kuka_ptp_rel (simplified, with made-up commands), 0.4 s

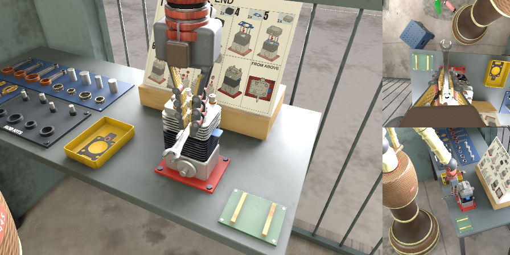R joints -8 14 40 97 0 28 136, 529 71 227, 0 0 -100, -78 62 0, 12. Torso joints 408. Camera 403 -329 542, 24 75 -62, 95 -31 -1

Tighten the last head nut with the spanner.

PTP_REL {A1 0.06, A2 -0.22, A3 -0.21, A4 0.02, A5 0.01, A6 0.42, A7 -0.07}
GRIP(0.0)
